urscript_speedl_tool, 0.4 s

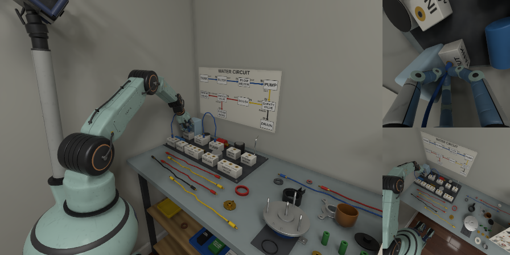R -46 510 1257, 27 87 41, -95 17 26, 4, tips 0 -10 146, 9 6 144, -8 5 147. Base. Camera 590, -2 38 93, 100 5 0

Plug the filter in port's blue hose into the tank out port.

speedl(in_tool([-0.018, -0.006, -0.036, 0.00, 0.00, 0.00]), a=5)
rq_move(255)
set_thumb([0.000, -0.060, 0.027])
set_index([0.057, 0.034, 0.034])
set_middle([-0.069, 0.041, 0.043])
set_base([0.000, 0.000, 0.000])
